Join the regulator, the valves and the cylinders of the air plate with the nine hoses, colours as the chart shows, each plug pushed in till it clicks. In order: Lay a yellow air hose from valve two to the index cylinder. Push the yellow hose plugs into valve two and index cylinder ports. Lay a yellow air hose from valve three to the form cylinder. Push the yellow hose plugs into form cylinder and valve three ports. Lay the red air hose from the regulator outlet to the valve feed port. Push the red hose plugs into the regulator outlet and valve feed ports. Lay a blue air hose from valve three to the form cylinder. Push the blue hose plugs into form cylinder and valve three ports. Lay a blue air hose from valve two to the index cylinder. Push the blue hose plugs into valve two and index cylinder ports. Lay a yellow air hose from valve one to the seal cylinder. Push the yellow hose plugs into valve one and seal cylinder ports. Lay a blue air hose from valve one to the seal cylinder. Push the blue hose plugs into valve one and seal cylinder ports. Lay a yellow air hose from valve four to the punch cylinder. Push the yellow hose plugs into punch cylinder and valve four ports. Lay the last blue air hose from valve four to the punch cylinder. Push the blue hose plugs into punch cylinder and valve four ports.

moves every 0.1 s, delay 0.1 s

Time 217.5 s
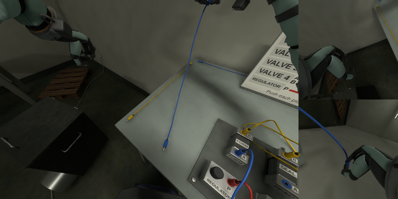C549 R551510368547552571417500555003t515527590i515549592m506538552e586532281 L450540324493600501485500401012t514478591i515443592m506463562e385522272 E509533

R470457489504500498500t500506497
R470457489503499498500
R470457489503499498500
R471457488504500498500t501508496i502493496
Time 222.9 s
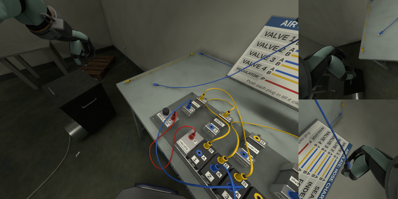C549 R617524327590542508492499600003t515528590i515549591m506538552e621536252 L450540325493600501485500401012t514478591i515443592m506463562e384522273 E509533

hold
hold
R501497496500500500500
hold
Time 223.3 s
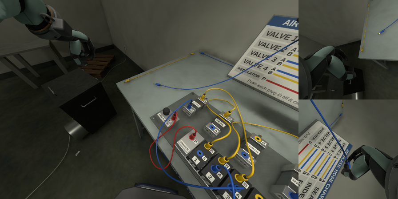C549 R617523326590542508492500600003t515528590i515549591m506538552e623535250 L450540324493600501485500401012t514478591i515443592m506463562e386522271 E509533

hold
R499499500
hold
hold
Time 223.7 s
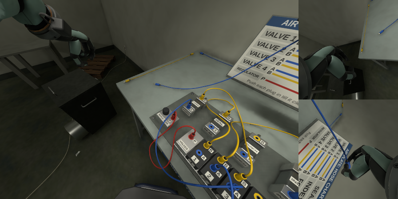C549 R617523326590542508492500600003t515528590i515549591m506538552e622536250 L450540324493600501485500401012t514478591i515443592m506463562e385522272 E509533

hold
L512500504501501501500
L525501510501502503500
Rt499505498 L536503516501503504500
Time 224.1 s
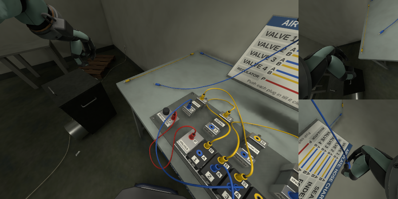C549 R617523326590542508492500600003t515528590i515549591m506538552e622536250 L452540325493600501485500401012t514478591i515443592m506463562e387522274 E509533

L544505520501504504500
L548505521502505505500
L549504521502505505500
L549504521502505505500
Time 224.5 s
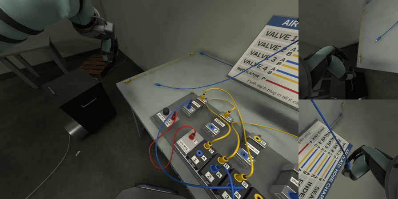C549 R617523326590542508492500600003t514528590i515549591m506538552e622535250 L469543334486599503479500402012t514478591i515443592m506463562e402521288 E509533

L549505521503505505500
L549505522503505505500
L549505522502505505500
L549506522502505505500
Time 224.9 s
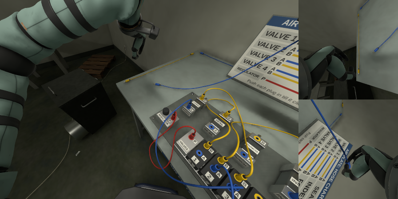C549 R617523326590542508492500600003t514528590i515549591m506538552e622535250 L491545344478597506472500404012t514478591i515443592m506463562e425522299 E509533

L547509521503505506500
L535518518505504510500
L521527513507503514500
L506533508508502516500
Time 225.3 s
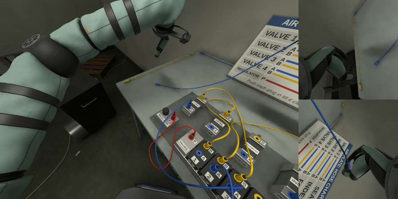C549 R617524326590542508492500600003t514528590i515549591m506538552e622535250 L510550353467594511466499406012t514478591i515443592m506463562e448526302 E509533

L496537504507501517500
L492538502507501517500
L491538501507500517500
L493540501506500514500
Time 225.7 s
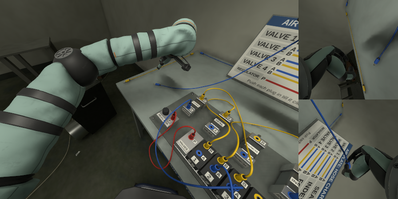C549 R617523326590542508492500600003t514528590i515549591m506538552e622535250 L510566357444581521465500406012t514478591i515443592m506463562e455533302 E509533

L495540500504500509500
L497534499502500505500
L498525499
L498513498
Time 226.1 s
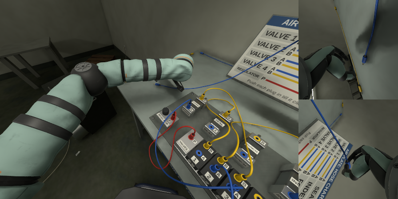C549 R617523326590542508492500600003t514528590i515549591m506538552e622535250 L508583357433569525465500406012t514478591i515443592m506463562e458542303 E509533

hold
hold
hold
hold
hold
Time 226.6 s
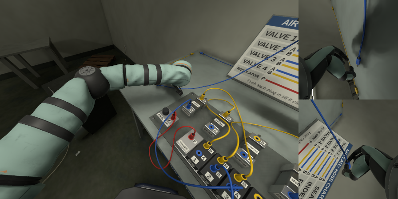C549 R617523326590542508492500600003t514528590i515549591m506538552e622535250 L507587357432569525465500406012t514478591i515443592m506463562e458544303 E509533

hold
L498498499
hold
L498498499
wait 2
L499503499
Rt502505498 L500508499
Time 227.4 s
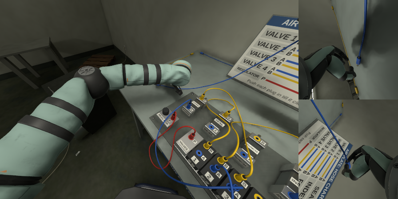C549 R617523326590542508492500600003t514528590i515549591m506538552e622535250 L507587358433569525465500406012t514478591i515443592m506463562e457544303 E509533

L500510499500499500500
L500510498
L500510498
L499508499
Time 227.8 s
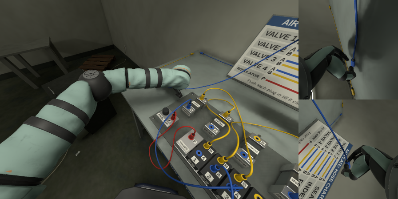C549 R617523326590542508492500600003t515528590i515549591m506538552e622535250 L508592357432569525466500406012t514478591i515443592m506463562e459547303 E509533

L498505499
L498502499
L499500499
hold
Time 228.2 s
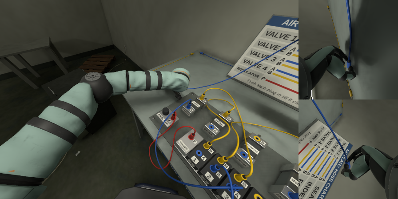C549 R617523326590542508492500600003t515528590i515549591m506538552e622535250 L508594358432569525466500406012t514478591i515443592m506463562e459549303 E509533

hold
Lt501495500i500505500
hold
Li501505500
Li501505500
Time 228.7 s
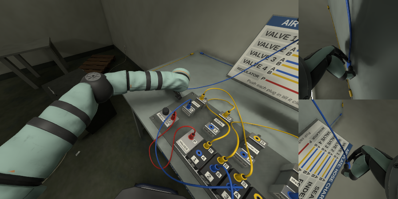C549 R617524326590542508492500600003t515528590i515549591m506538552e622535250 L508594358432569525466500406007t514475591i515446592m506463562e459549303 E509533

Li501505500
L498500498t500499500i500505500
Lt500500499i500502499
Lt501495497i501506496m500500498
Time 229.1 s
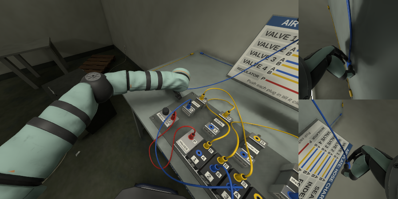C549 R617524326590542508492500600003t515528590i515549591m506538552e622535250 L508594358432569525466500406004t514473591i515450592m506463562e459549303 E509533

Lt501489494i502511493m500500497
Lt502488494i503511493
Lt502487494i503513493m500500497
hold
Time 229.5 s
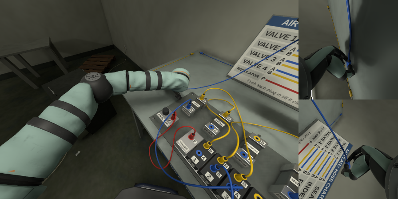C549 R617523326590542508492500600003t515528590i515549591m506538552e622535250 L508594358432569525466500406003t514472590i515451591m506463560e459549303 E509533

Lm500500497
hold
hold
R492499499499500504500 L499487499m500500498
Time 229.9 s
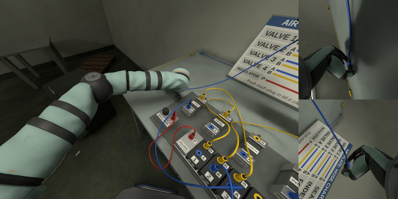C549 R617523326590542508492500600003t515528590i515549591m506538552e622535250 L508594358432569525466500406003t514472590i515451591m506463556e459549303 E509533

R486500500499500508500 L499473499
R480500500499500512500 L497461498501498496500t501489494i502511493m500500498
R476501500498499516500 L496456496501497491500t501493496i502508496m500500498
R473501500498499517500 L495454496501495486500t500495498i499506497m500499498
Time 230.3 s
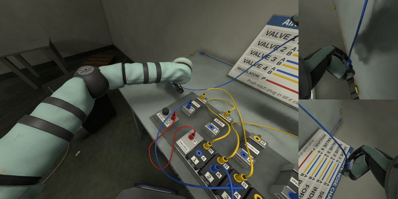C549 R611525327583555507491500600003t515528590i515549591m506538552e620534253 L507582357435572524467502406002t514472590i519452592m506463554e457544303 E509533

R473502500497499517500 L495456496501494484500t502495498i497506497
R474502501497499518500 L494458495501494483500t502495498i499506497
R474502501498500518500 L494458495501494482500
R474502501498500518500 L494458496501494482500
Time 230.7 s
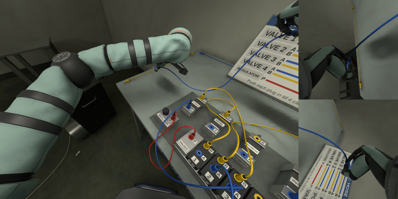C549 R599527327566575505490502599003t515528590i515549591m506538552e616531257 L506564356453586521477510403003t515473590i515452592m506462552e450535303 E509533

R473503501498499518500t499505498 L495458495501494483500
R473503501497499518500 L494458495501494483500
R475503501497499518500 L494459495501494483500
R476503501498499517500 L494461496501494483500
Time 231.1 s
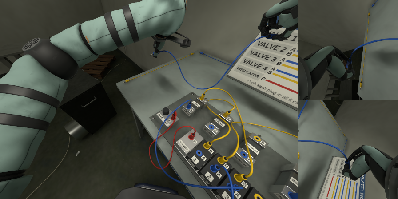C549 R587530328543590502489503599003t514528590i515549591m506538552e614529260 L505547354475595519489516402003t515473590i515452592m506462552e444526302 E509533

R478503500498500515500 L495465496501495484500
R482502500499500512500 L496471496501496488500
R487500500499500509500 L496479497501497492500
R493499499 L498489498500498496500
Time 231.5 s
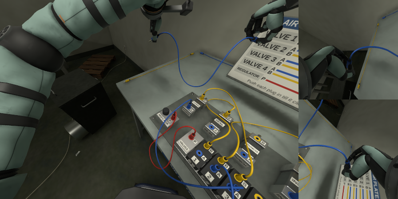C549 R578532329524597500488503599003t514528590i515549591m506538552e613530261 L504533353494598519500519402003t515473590i515452592m506462552e439520300 E509533

R497499499500500502500
L499498499
hold
hold
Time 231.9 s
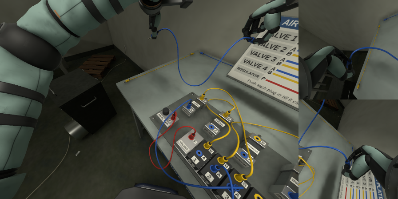C549 R577532329520598500487503599003t514528590i515549591m506538552e612530262 L504532353496598518501518402003t515473590i515452592m506462552e439519300 E509533

B493499495
B480497488
B467494480
R501493490 B456492473
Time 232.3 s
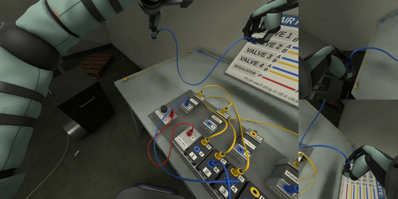C550 R577532328521598499488504599003t514528590i515549591m506538552e612529261 L504532352496598518501518402003t515473590i515452592m506462552e438518298 E509533

L501495492501500500500 B447492467
B441491464
B439491463
B442491464
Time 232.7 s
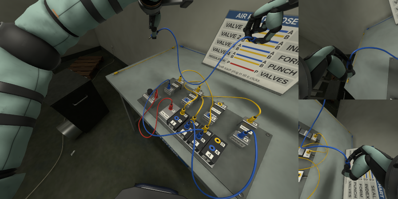C549 R577532329520598500487503599003t514528590i515549591m506538552e611529266 L504531352496598519501519402003t515473590i515452592m506462552e436519302 E509533

B447492466
B455493471
B465494478
R498500502500500499500 B478496487
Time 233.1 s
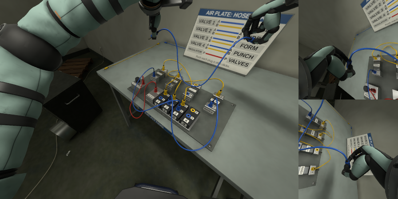C549 R577532330520598500487503599003t514528590i515549591m506538552e611530266 L504532353496598519501519402003t515473590i515452592m506462552e437520303 E509533

Lt499495498i501506496
hold
hold
hold
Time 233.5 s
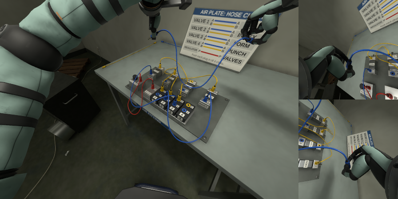C549 R577533330521598500487503599003t514528590i515549591m506538552e612530262 L504532354496598518501518402003t514473590i515452591m506462552e439520300 E509533

hold
hold
hold
Rt502505498
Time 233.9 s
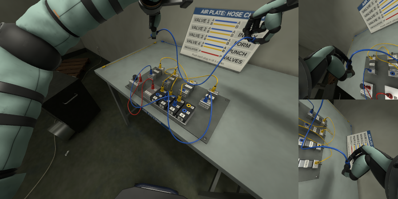C549 R577532329521598500487503599003t514528590i515549591m506538552e612530262 L504531353496598519501519402003t514473590i515452591m506462552e439519300 E509533

hold
hold
hold
hold
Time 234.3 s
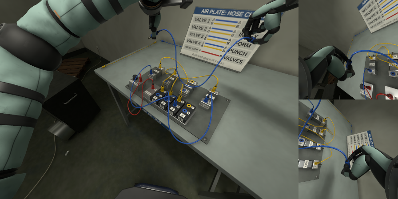C549 R577532329521598500487503599003t515528590i515549591m506538552e612530261 L504532353496598518501519402003t514473590i515452591m506462552e439519299 E509533

hold
hold
hold
hold
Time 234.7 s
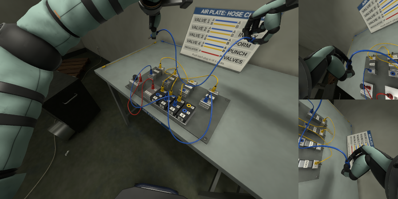C549 R577532329521598500487503599003t515528590i515549591m506538552e612530261 L504532353496598519501519402003t514473590i515452591m506462552e439519300 E509533

hold
hold
hold
hold
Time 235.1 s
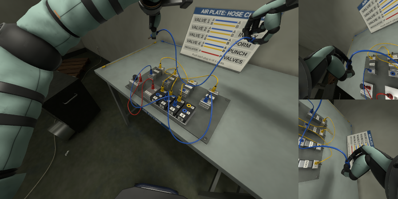C549 R577532329521598500487503599003t515528590i515549591m506538552e612530262 L504532353496598519501519402003t514473590i515452591m506462552e439519300 E509533

hold
R493500501501502504500 L499501495500500496500t501495499
R486502504503505508500 L499503491500499491500
R479503507504507510500 L499505488500499487500
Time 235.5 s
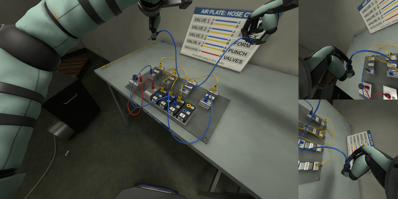C549 R575533330517599501490501599003t515528590i515549591m506538552e612530262 L504533352500598519502519402003t514473590i515452591m506462552e437520300 E509533

R475504509504509513500 L499507486500499485500
R473505510505510515500t500506497i501494497 L499508485499499483500t501494497
R473505510505510515500t500508497i501493497 L500508485499498482500t502492497i502507496
R472505509505510515500t500509496i501492496 L500509484499498482500t502491496i502509495
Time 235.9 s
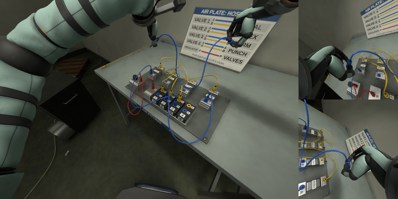C549 R564535335498600506504494600003t515528590i515549591m506538552e610532265 L505536346523595519508517402003t514473590i515452591m506462552e429524300 E509533

R472506509506510516500t501510495i502490495 L500509484499499482500t501493497i501508496
R472506510506510516500t501511494i502489493 L500509484500499482500t501495498i500506497
R473506510505509515500t502513494i503488493e489516512 L501509484500498482500t501494497i501507496
R473506509505509515500t502512494 L501510484499498482500t500495498i501506497
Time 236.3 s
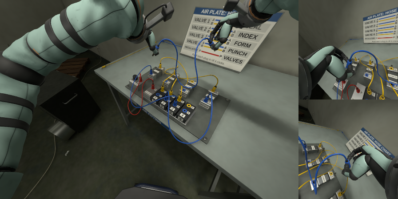C549 R552538340476596516521489597001t514529589i519548591m506538552e607536268 L506541340548586520515514402003t515473590i515452591m506462552e420531299 E509533

R473506509505510515500t503513494i500487492 L501510485499499483500
R472506509505510515500 L501510484500499483500
R473507509506510515500t502512495i502488494 L501512484500499483500t501495498
R473507509506510515500t503513494i503487493 L501522486499499484500
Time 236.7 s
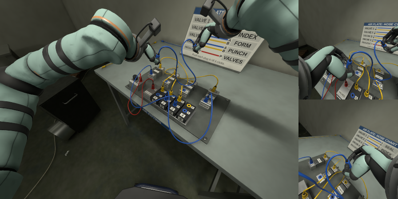C549 R539541345459587527538489592001t514529589i516548592m506538552e602542273 L507545333568570520520509402003t514473590i515452592m506462552e413539298 E509533

R472507509505510516500i502487492 L501532488499499487500
R472507510505510516500 L501539492500500492500
R472508510505510515500 L501541496500500497500
R473516508505509514500 L501537498
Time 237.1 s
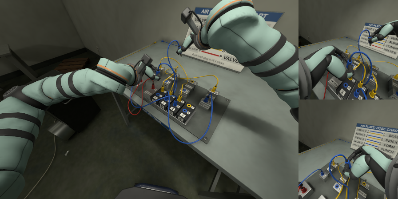C549 R527545350445573541554493584001t514529590i515548592m506538552e596548277 L508560329579558521522504403003t515473590i515452592m506462552e408553296 E509533

R477526507505508513500 L500530499500500500500
R486536504503506508500t502511495i502489493 L500525499
R495543501501503503500t502507497i502492496 L500520498
R499539499501501501500t502505498i500494496 L501510499
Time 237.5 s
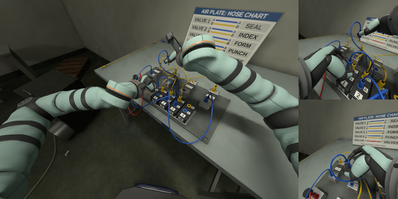C549 R518558354440562551563498578001t514529590i518548592m506538552e590559280 L508573329579558520522504403003t515473590i515452592m506462552e407564294 E509533

R500533498 L501502499
R501527498
R501521498i501494497
R500511499
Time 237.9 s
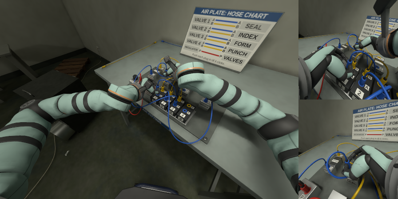C549 R518572354440561551563498577002t515528590i515548592m506538552e590569277 L508575329579558520522504403003t515473590i515452592m506462552e407566293 E509533

hold
hold
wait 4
R501498499 L501498499
L502498499
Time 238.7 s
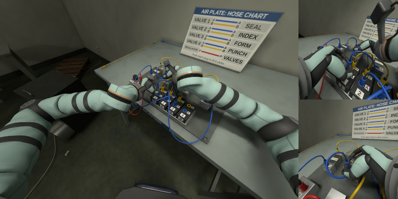C549 R518574354440561551563498577002t515528590i516548592m506538552e590571276 L508575329579558521522504403003t515473590i515452592m506462552e407566293 E509533

hold
hold
hold
R502501496504500504500 L501502497501500497500
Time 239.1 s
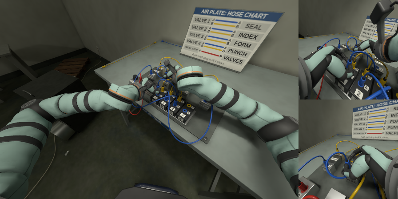C549 R518574354440561551563498577002t515528590i516548592m506538552e590571276 L509575329579558521522504403003t515473590i515452592m506462552e407566293 E509533

R503504495507500508500e510512490 L502504496502500495500
R503505496 L502504497501500496500
R501505498502500502500 L501503498
R500505499 L500504499
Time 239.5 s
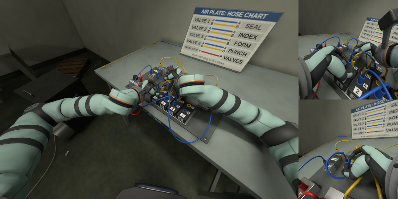C549 R519576353436553555564497577002t515528590i516548592m506538552e593574273 L509577329581554521523504403003t515473590i515452592m506462552e407570292 E509533

R500504499 L500504499
R500504499 L500504499
R500504498500500500500t500507497i501492496 L500504499
Rt500509496i501491495 Lt500494498i502507496e501508498
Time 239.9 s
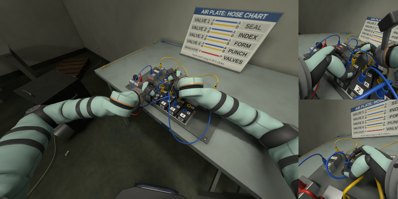C549 R519578353435553555563497577002t516528590i516548592m506538552e593576273 L509579329582554521523505403003t516473590i515452591m506462552e407571292 E509533

Rt500510496i501490495 Lt499492497i502509495
R500501500t501511495i502489494 Lt499491497i502510494
Rt501513494i503487493 Lt499489496i501511493
Rt501514493i503486491 Lt499488495i500511493
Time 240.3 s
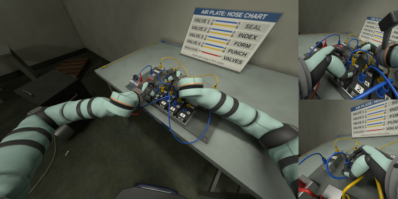C549 R519579353435553555563498577002t515528590i515548592m506538552e593576273 L509579329582554521522504403003t516473590i519453591m506462552e407573291 E509533

L501501500t500487494
Li500512492
hold
hold
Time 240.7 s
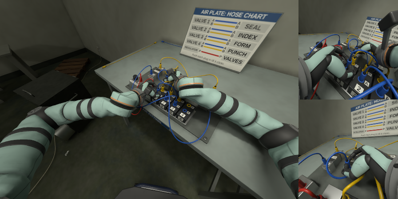C549 R519579353435553555563498577002t515528590i516548592m506538552e593576273 L509579329582554521523504403003t516473590i517452591m506462552e407573291 E509533

hold
hold
hold
R500502499 L500497499
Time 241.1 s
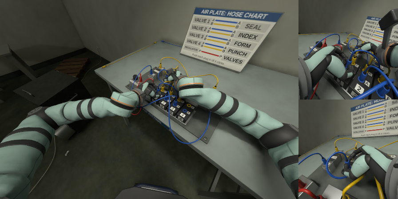C549 R519579353435553555563498577002t516528590i516548592m506538552e593576273 L509580329581554521523504403003t515472590i516452591m506462552e407573291 E509533

R500505500 L500495499
R500506500 L501493499t500490496i502511493
R500505500 L501493499t500494498i501507496
R500505499 Lt500496499i501506497
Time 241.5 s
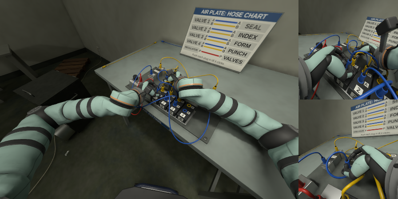C549 R519580353435553554563498577002t516528590i516548592m506538552e593577273 L510578329581554521523504403003t515472590i516452591m506462552e407573292 E509533

hold
hold
Lt501495498
hold
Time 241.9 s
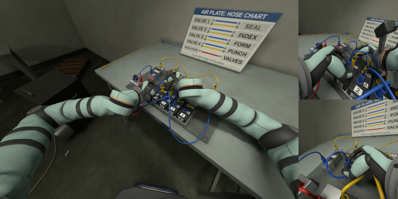C549 R519580354435554554563498578002t516528590i516548591m506538552e593577273 L510578329581554521523504403003t514473590i516452591m506462552e407572292 E509533

hold
L499498500498500499500
L498499500495500498500
L499501500496500498500
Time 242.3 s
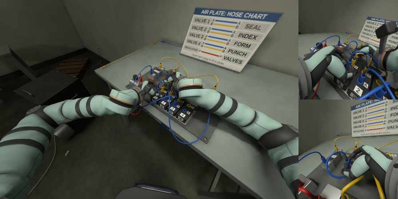C549 R519580354435554554563498578002t516528590i516548591m506538552e593577273 L509578329582553520522502403003t515473590i516452591m506462552e407572292 E509533

L500503500
L500504499
L501504499
hold
